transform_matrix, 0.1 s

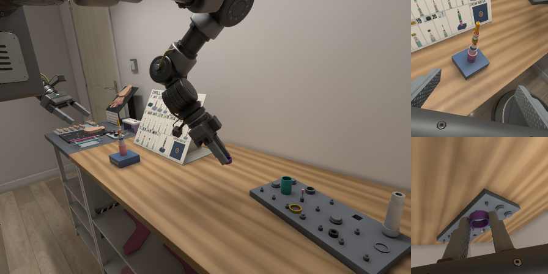R 375 -463 133, 2 -55 -84, 100 -2 4, 29. L 542 129 210, 13 -72 -68, -98 -18 0, 110. Camera -221 -543 390, 93 21 -31, 20 -98 -5
right matrix: 0.037 0.999 0.022 0.375 0.836 -0.019 -0.548 -0.463 -0.547 0.039 -0.836 0.133; gripper: 0.029
left matrix: 0.120 -0.984 0.134 0.542 -0.666 -0.180 -0.724 0.129 0.736 -0.002 -0.677 0.210; gripper: 0.110

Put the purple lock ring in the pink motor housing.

right matrix: -0.110 0.987 0.114 0.399 0.835 0.154 -0.529 -0.411 -0.540 0.037 -0.841 0.144; gripper: 0.025
left matrix: 0.119 -0.984 0.134 0.542 -0.666 -0.180 -0.724 0.130 0.737 -0.003 -0.676 0.210
